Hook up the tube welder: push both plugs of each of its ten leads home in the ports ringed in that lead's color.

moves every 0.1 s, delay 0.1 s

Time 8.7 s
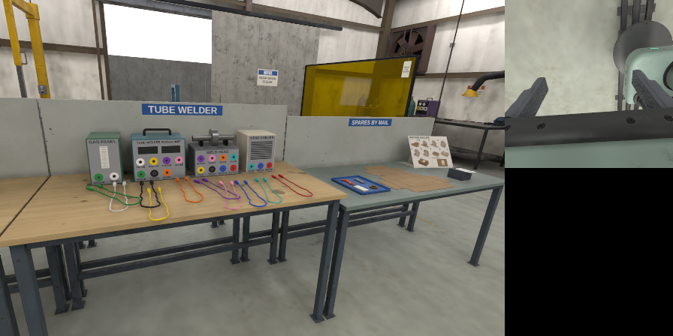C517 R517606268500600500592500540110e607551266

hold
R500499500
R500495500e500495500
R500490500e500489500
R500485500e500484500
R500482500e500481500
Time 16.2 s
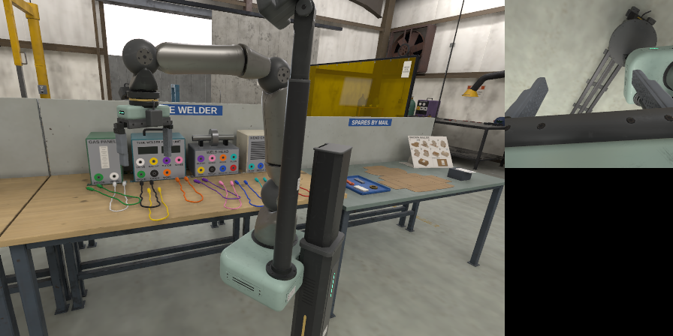C517 R438548416500600500556500583110e516493461

B533478514
B526482513
B512491511
B502499510
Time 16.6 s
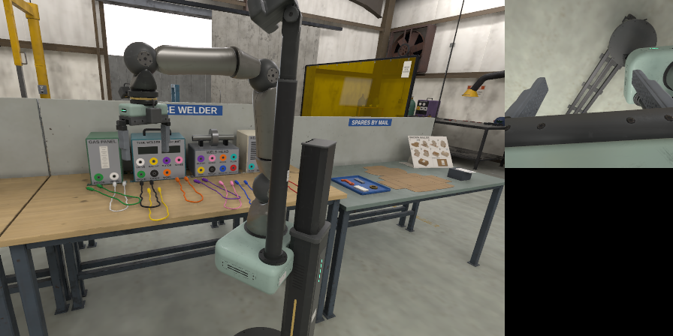C517 R434548426500600500552500585110e510493476

B499502509
B499501507
B499500505
B500500503
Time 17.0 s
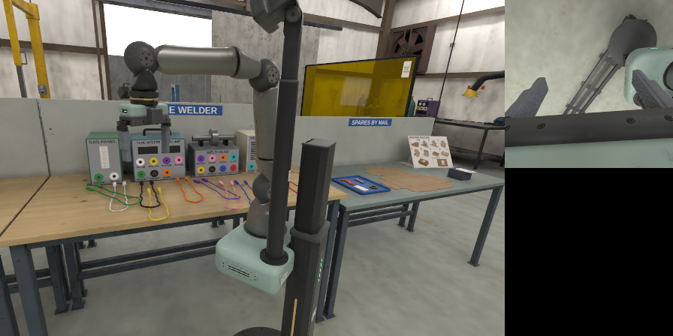C517 R436548423500600500550500587110e510493476

hold
hold
hold
hold
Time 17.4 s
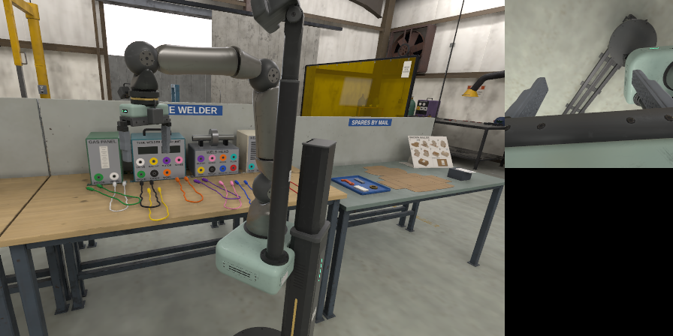C517 R436548423500600500550500587110e510493475

R497503506501501500460
R494506514501502501460
R489511525502503502460
R486514534503504503460
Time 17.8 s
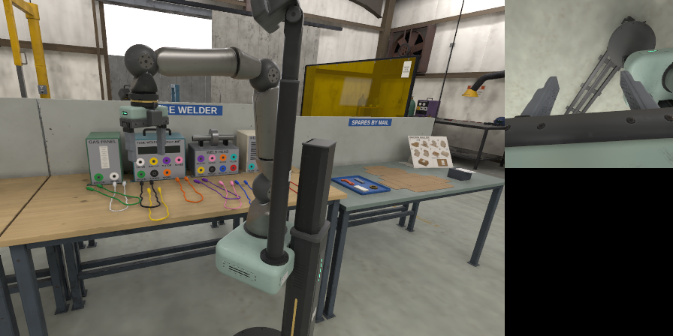C517 R434550427499600501551500586070e510493476

R483518541504505503466
R480520545504505503500
R479520547504505504500
R480520548504506504500
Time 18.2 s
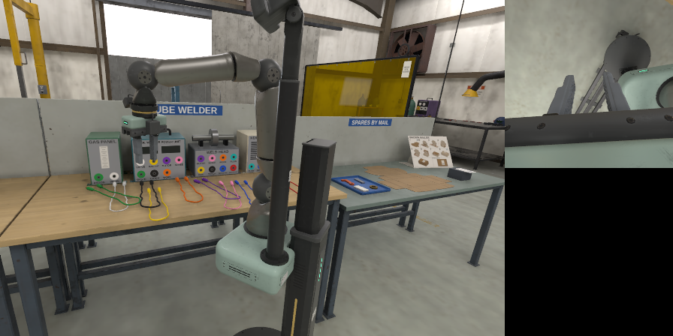C517 R426558445495600507558497582036e511492478

R480520548504506504500
R479520548505506504500
R480519547505506503500
R480519547504505503500
